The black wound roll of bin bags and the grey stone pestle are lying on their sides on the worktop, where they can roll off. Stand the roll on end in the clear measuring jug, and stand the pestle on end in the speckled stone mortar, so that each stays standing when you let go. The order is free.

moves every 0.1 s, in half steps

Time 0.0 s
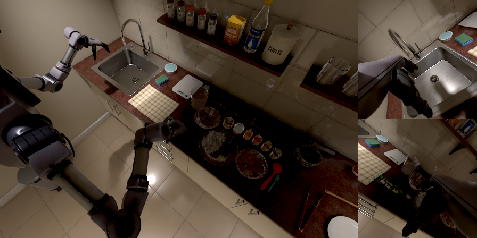C558 R490691347500600500564500577096t515488623i526605624m505606625r484606622l460602603e453647248 L356691510500600500436500423096t515512623i526395624m505394625r484394622l460398603e304679430

hold
B503504499
B510514496
B520527493
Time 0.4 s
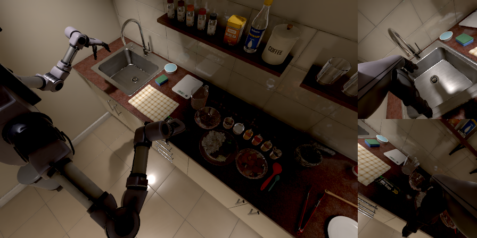C558 R489690348500600500564500577096t515488623i526605624m505606625r484606622l460602603e452647250 L357692512500600500436500424096t515512623i526395624m505394625r484394622l460398603e304679432

B528538491
B532543489
B532543489
B527535491
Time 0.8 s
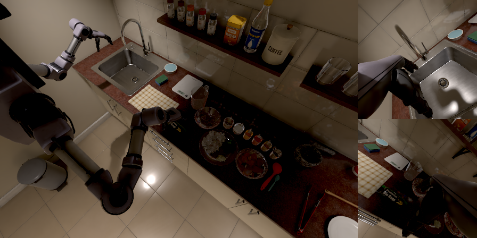C558 R484691367500600500567500574096t515488623i526605624m505606625r484606622l460602603e445647267 L357691535500600500433500426096t515512623i526395624m505394625r484394622l460398603e303679453

B519524494
B508511497
hold
hold
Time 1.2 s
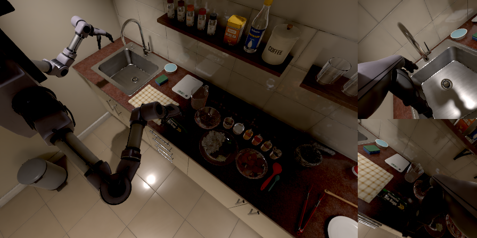C558 R483691371500600500567500574096t515488623i526605624m505606625r484606622l460602603e442647274 L357691540500600500433500426096t515512623i526395624m505394625r484394622l460398603e302679462

hold
hold
hold
hold
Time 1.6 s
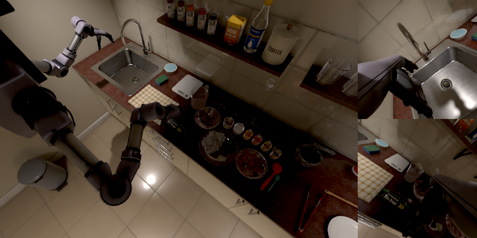C558 R484691371500600500567500574096t515488623i526605624m505606625r484606622l460602603e442647274 L357691540500600500433500426096t515512623i526395624m505394625r484394622l460398603e302679462

hold
Rr501492501l500499501
Rr503462496l504480506
Rr505438470l511449497
Rr504448450l512440470
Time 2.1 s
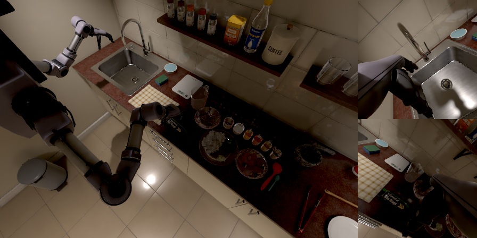C558 R484691371500600500567500574096t515488623i526605624m505606625r488551604l469562606e442647274 L357691540500600500433500426096t515512623i526395624m505394625r484394622l460398603e302679462

Rr501476456l507461452
Rr500495477l502487464
hold
Rr500500495l500500496
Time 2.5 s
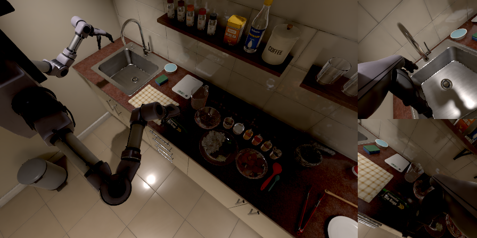C558 R484691371500600500567500574096t515488623i526605624m505606625r489539570l473536563e442647274 L357691540500600500433500426096t515512623i526395624m505394625r484394622l460398603e302679462

R506504501503500503500t500503501i500497501m500497500r500501496l500501497
R515512503508502509500t500506502
R524522504514502517500t500519504i499491503m500490501r500500497l500500498
R529528507519502520500t500501500i500499500m500498500r500500499l500500499
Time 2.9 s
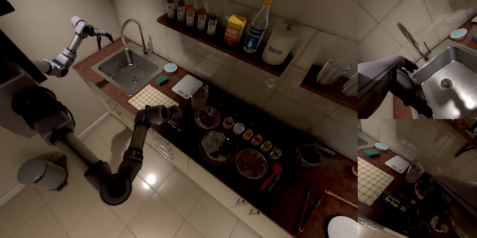C558 R486694372492599507568501573085t515499626i525599626m505599626r489540565l473537559e443645273 L357691540500600500433500426096t515512623i526395624m505394625r484394622l460398603e302679462

R535534505521504522500
R538538508523504525500r500500501
R540544508524504526500
R540550508523504525500
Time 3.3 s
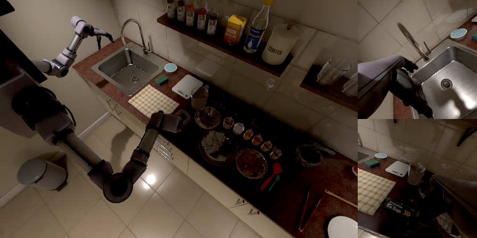C558 R494702374474594523570501572095t515492624i526602625m505602625r489540566l473537559e441653277 L357691540500600500433500426096t515512623i526395624m505394625r484394622l460398603e302679462

R538562508522504523500
R533572509519504520500
R528574506514502517500
R522570505510502512500
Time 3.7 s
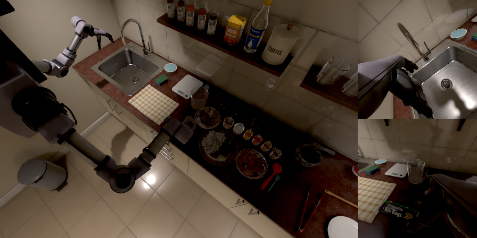C558 R500716376462585535571502571096t515492624i526602625m505602625r489540566l473537559e439667288 L357691540500600500433500426096t515512623i526395624m505394625r484394622l460398603e302679462

R518562503508502509500
R515552503506502508500
R511536501
R506516501501500502500
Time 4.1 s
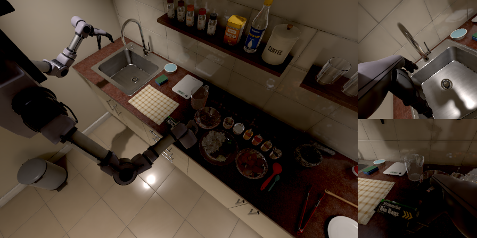C558 R502725377458582539571503570096t515492624i526602625m505602625r489540566l473537559e438674296 L357691540500600500433500426096t515512623i526395624m505394625r484394622l460398603e302679462

hold
hold
hold
hold
R497524500506502501500t500504500i500497500m500498500
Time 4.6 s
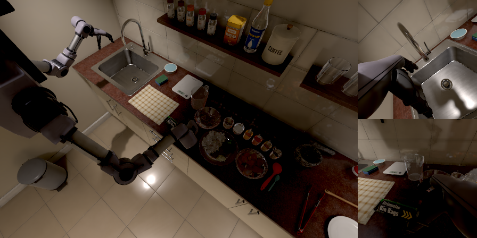C558 R502725377458582539571503570095t515492624i526602625m505602625r489540566l473537559e438674297 L357691540500600500433500426096t515512623i526395624m505394625r484394622l460398603e302679462

R494548499511502504500t500507500i499494500m500495500
R490564500512502505500t500507500m500495500
R491560505511502504500t500506500i500495500m500495500
R491558508507502502500t500507500i499495500m500495500
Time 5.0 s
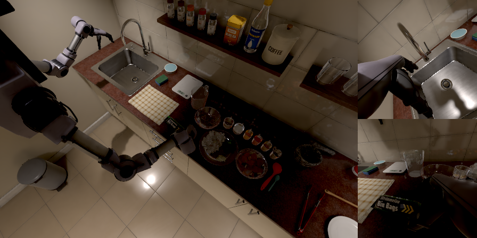C558 R501738377456577547572499569080t515500624i525595625m505596625r489540566l473537559e436678301 L357691540500600500433500426096t515512623i526395624m505394625r484394622l460398603e302679462

R491552508t500507500i499495500m500495500
R492544506t500507500i499495500m500495500
R494536505t500506500i499495500m500495500
R495520504t500506500i499495500m500495500
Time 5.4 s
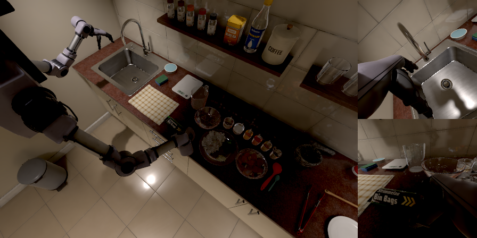C558 R499746379456577547572499569065t515509624i524588625m505589625r489540566l473537559e435681307 L357691540500600500433500426096t515512623i526395624m505394625r484394622l460398603e302679462

Rt500505500i499495500m500495500
Rt500505500i500495500m500495500
R502500499t500504500i500495500m500495500
Rt500504500i500495500m500495500
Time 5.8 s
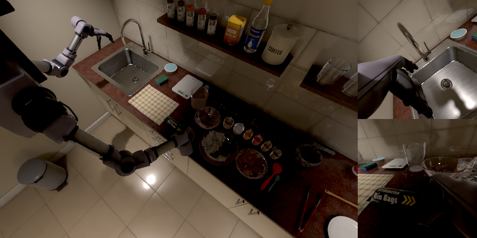C558 R499747379456577547572499569053t515514624i524581625m505583625r489540566l473537559e434682307 L357691540500600500433500426096t515512623i526395624m505394625r484394622l460398603e302679462

Rt500503500i500495500m500495500
Rt500503500i500495500m500495500
Rt500503500i500495500m500495500
Rt500499500i500501500m500495500
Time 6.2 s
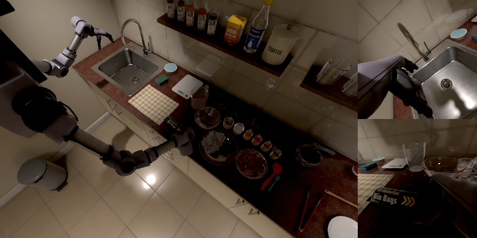C558 R499747379456577547572499569046t515516624i523578625m505577625r489540566l473537559e434682307 L357691540500600500433500426096t515512623i526395624m505394625r484394622l460398603e302679462

Ri500501500m500495500
Rt500501500i500499500m500499500
Rt501515498i499492499m500495498r500500499
Rt502528494i499486498m500490497r500500497l500500498
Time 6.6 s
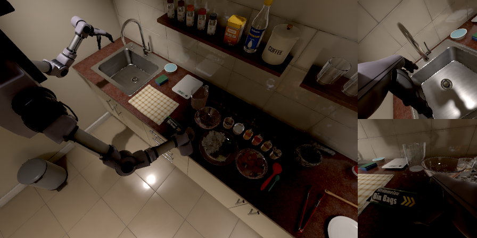C558 R499747379456577547572499569044t515517624i523577625m505575625r489540565l473537559e434682307 L357691540500600500433500426096t515512623i526395624m505394625r484394622l460398603e302679462

Rt503535490i499483497m500485495
Rm500484495r500500497l500500497
Rt503533490i498481496m500483494r500500497
Rl500500498
Rr500500497l500500498
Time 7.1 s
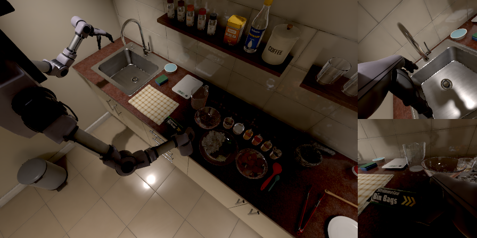C558 R499747379456577547572499569042t514519624i523577625m505575625r489540561l473537555e434682307 L357691540500600500433500426096t515512623i526395624m505394625r484394622l460398603e302679462

R501498502
R503488503495498494500t504533490r500501497l500501498
R504478507489494486500
R503470510485490481500
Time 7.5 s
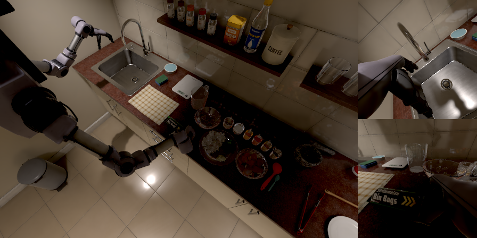C558 R500744380460582542570498571042t514519624i523577625m505575625r488541557l473538553e434682306 L357691540500600500433500426096t515512623i526395624m505394625r484394622l460398603e302679462

R503464516482488478500t505533490r500501499l500501498
R501458517480488475500
R499456521477488472500
R496456524477486472500m500483495r500501499l500501499
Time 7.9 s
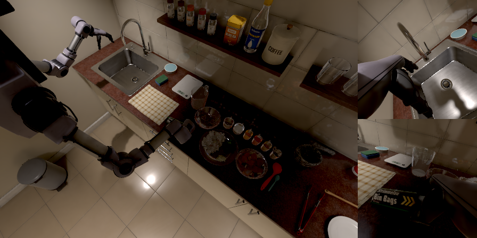C558 R500736383473593525563497577042t515519624i523577625m505574625r488542557l473539551e432683306 L357691540500600500433500426096t515512623i526395624m505394625r484394622l460398603e302679462

R495458525478486474500
R493460526478486474500
R490462526479484471500
R489466527483482470500
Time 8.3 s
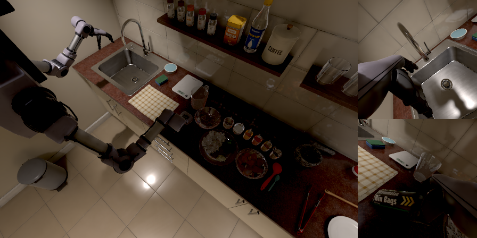C558 R499728387491599508554498584042t515518624i523577625m505574625r488542556l472540551e429687311 L357691540500600500433500426096t515512623i526395624m505394625r484394622l460398603e302679462

R486468527486480470500
R485470526487480472500
R483472527487480472500
R480476527487480472500
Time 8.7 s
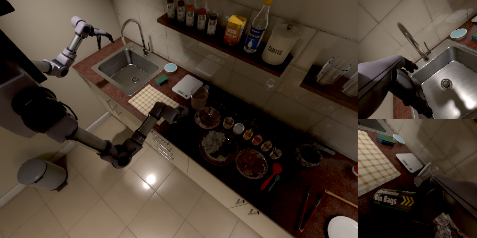C558 R497722392512599499541496591042t515518624i523577625m505574625r488542556l472540551e424691318 L357691540500600500433500426096t515512623i526395624m505394625r484394622l460398603e302679462

R477476529487478472500
R476474528487478472500
R476468528487480469500
R479456525490482469500
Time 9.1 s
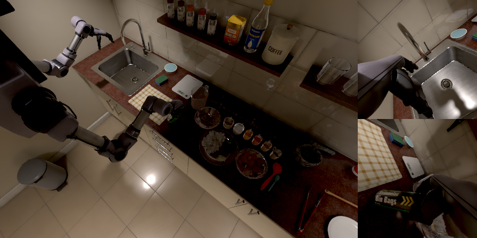C558 R493716398533594493526498596041t515518624i523577625m505573625r488542556l472540551e416695327 L357691540500600500433500426096t515512623i526395624m505394625r484394622l460398603e302679462

R480438527492480468500
R486420527493482469500
R490408529495482468500
R497404531497482468500
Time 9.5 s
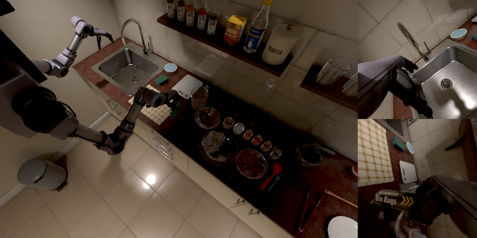C558 R491702403552585494514498599041t516518624i523577625m505573625r488542556l472540551e410697336 L357691540500600500433500426096t515512623i526395624m505394625r484394622l460398603e302679462

R505404535499480470500
R526416541498482478500
R551426549499482483500
R567440553500482487500
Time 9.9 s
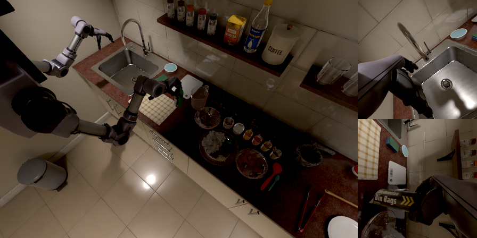C558 R496684411567575501500498600041t516518624i523577625m505573625r488542556l472540551e416693347 L357691540500600500433500426096t515512623i526395624m505394625r484394622l460398603e302679462

R574450555501482492500
R577460556501482494500
R578470557502484493500
R574482555501486492500
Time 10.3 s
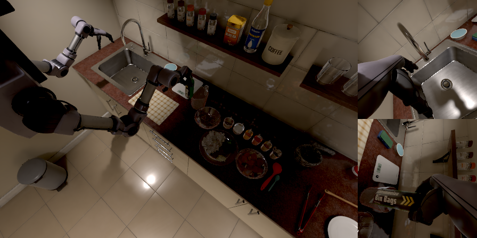C558 R512675423570571510488499599041t516518624i523577625m505573625r488542556l472540551e430683355 L357691540500600500433500426096t515512623i526395624m505394625r484394622l460398603e302679462

R571492555501488492500
R562498547501490492500
R556502539501492492500
R548504536502492493500
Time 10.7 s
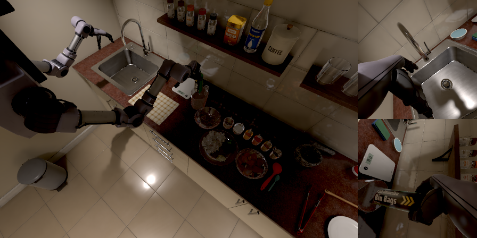C558 R526674434573567515480500598041t516518624i523577625m505573625r488542556l472540551e438673363 L357691540500600500433500426096t515512623i526395624m505394625r484394622l460398603e302679462

R540504529501494494500
R521502516
R508502506
Rt502534490m500485495
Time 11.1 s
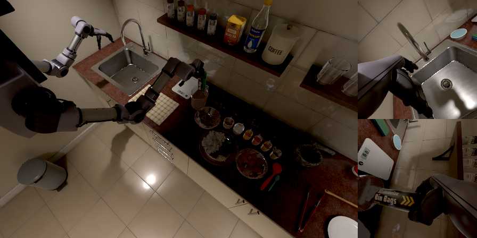C558 R531674438574565517477500597041t516518624i523577625m505573625r488542556l472540551e440669366 L357691540500600500433500426096t515512623i526395624m505394625r484394622l460398603e302679462

R500500500502500499500
hold
hold
R501500502499508506500
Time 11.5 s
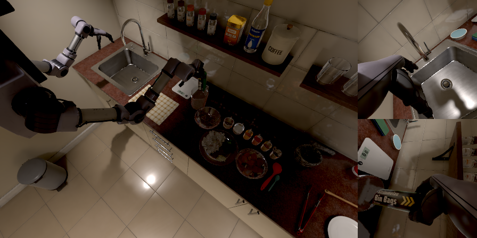C558 R531674438574564518477500597041t515519624i523577625m505573625r488542556l472540551e440669366 L357691540500600500433500426096t515512623i526395624m505394625r484394622l460398603e302679462

R503506503499516508500
R504526505499518511500
R507554502499516514500
R511578501499512514500
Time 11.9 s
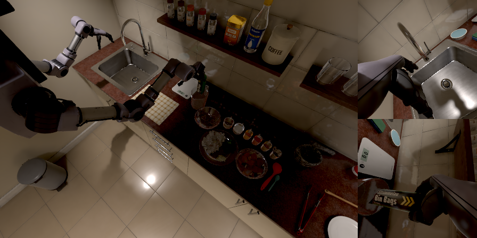C558 R533683438569571508490499599041t515519624i523577625m505573625r488542556l472540551e439668368 L357691540500600500433500426096t515512623i526395624m505394625r484394622l460398603e302679462

R515590503499504514500
R515590503499500511500
R520582502499500511500
R518570500499500511500
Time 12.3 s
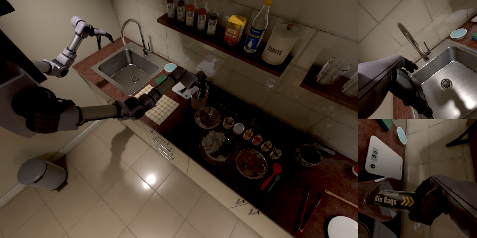C558 R536701438563578507491499600041t515519624i523577625m505573625r488542556l472540551e441665370 L357691540500600500433500426096t515512623i526395624m505394625r484394622l460398603e302679462

R516560500499500508500
R511552501499500506500
R507542502499500506500
R504522502
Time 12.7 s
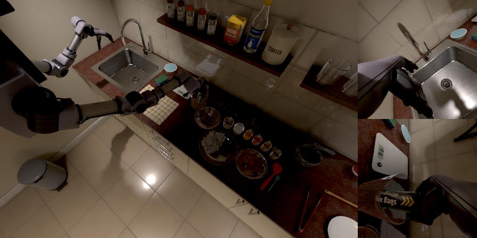C558 R538712439559580506491499600041t515519624i523577625m505573625r488542556l472540551e445658373 L357691540500600500433500426096t515512623i526395624m505394625r484394622l460398603e302679462

hold
hold
Rt505534490
hold
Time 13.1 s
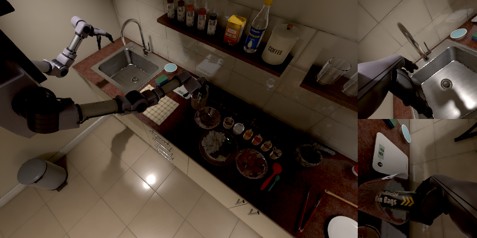C558 R538712439559580506491499600041t515519624i523577625m505573625r488542556l472540551e445657373 L357691540500600500433500426096t515512623i526395624m505394625r484394622l460398603e302679462

R500504500
R500508500
R500510500
R501508502
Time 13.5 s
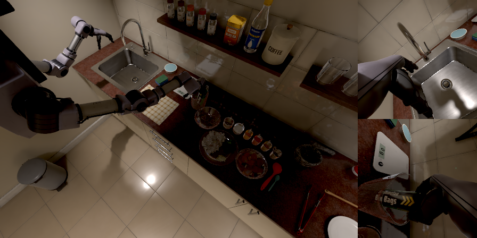C558 R538713439559580506491499600041t516519624i523577625m505573625r488542556l472540551e445656373 L357691540500600500433500426096t515512623i526395624m505394625r484394622l460398603e302679462

R500512500
R499498498
hold
hold
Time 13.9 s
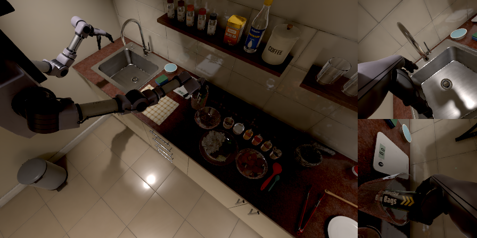C558 R538713439559580506491499600041t516519624i523577625m505573625r488542556l472540551e445656374 L357691540500600500433500426096t515512623i526395624m505394625r484394622l460398603e302679462

hold
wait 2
Rt501518497i499490499m500492498
Rt499500500i500499500m500499500
Rt500499500i500501500m500501500
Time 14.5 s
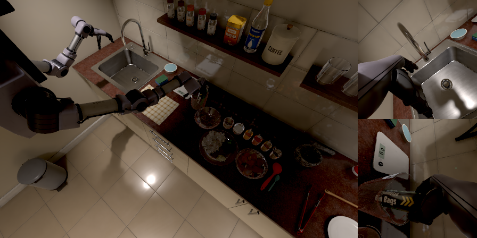C558 R538713439559580506491499600043t515517625i523577626m505574626r488542556l472540551e445656374 L357691540500600500433500426096t515512623i526395624m505394625r484394622l460398603e302679462

hold
Rt500501500i500501500m500501500
Rt500500499i500501500m500501500
Rt500496500i500505500m500505500
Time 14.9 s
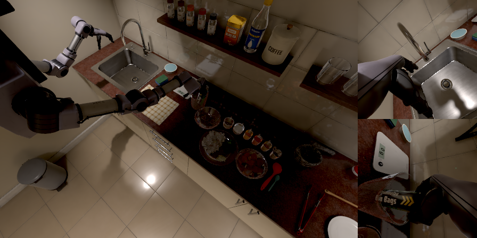C558 R538713439559580506491499600047t515516624i523580626m505576626r488542556l472540551e445656374 L357691540500600500433500426096t515512623i526395624m505394625r484394622l460398603e302679462

Rt500491500i501509500m500509500r500498505l500499504
Rt500490500i501510499m500511499r500499505l500499505
Rt500491500i501510500m500510500r500500506l500499505
Rt500493500m500507500r500499506l500499505
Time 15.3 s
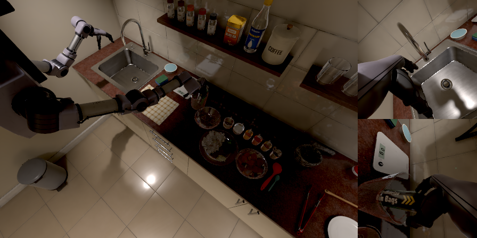C558 R538713439559580506491499600070t515505624i525591625m505589625r488541562l473539556e445656374 L357691540500600500433500426096t515512623i526395624m505394625r484394622l460398603e302679462

Rt500496500i500503500
hold
Rr500500501l500500501
Ri500502500
hold
hold
Ri500502500
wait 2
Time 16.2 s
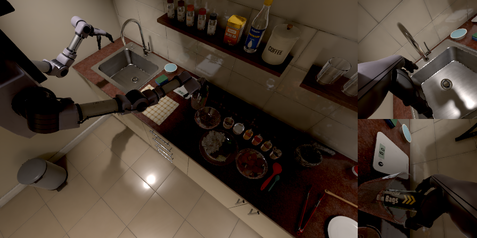C558 R538713439559580506491499600075t515502624i525593626m505591625r489540566l473538559e445656373 L357691540500600500433500426096t515512623i526395624m505394625r484394622l460398603e302679462

R496492498
R489476499
R483458498
R477444498i500499500
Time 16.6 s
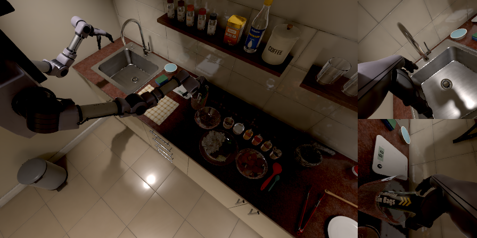C558 R536709438559580506491499600076t515502624i525594626m505591625r489540566l473538559e443661371 L357691540500600500433500426096t515512623i526395624m505394625r484394622l460398603e302679462

R471434493i500497500
R461426488
R453436471
R446458451
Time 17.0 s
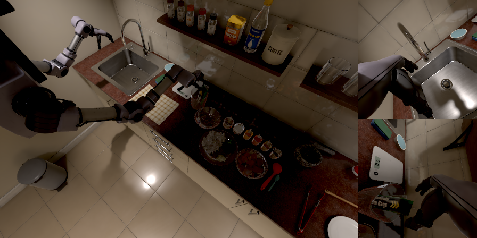C558 R528694436559580506491499600074t515502624i525591626m505591625r489540566l473538559e438671366 L357691540500600500433500426096t515512623i526395624m505394625r484394622l460398603e302679462

R443482438500500500500
R446494438
R454498444
R461498449
